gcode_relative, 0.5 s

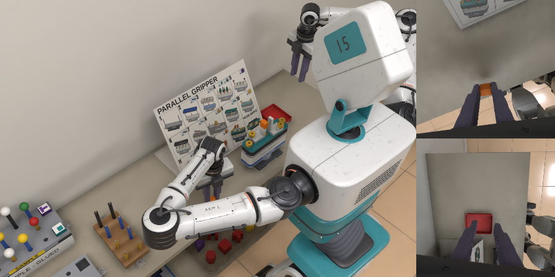R 469 -270 1061, 0 1 -100, -100 8 0, 35. L 298 270 911, 0 -1 -100, -17 -98 0, 23. Base. Camera -320 746 2070, 54 -40 -74, -60 -80 0

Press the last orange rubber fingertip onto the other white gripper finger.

T2 G91 G1 X37.7 Y-109.7 Z85.1 A-0.2 B0.0 C-27.5 S1.1
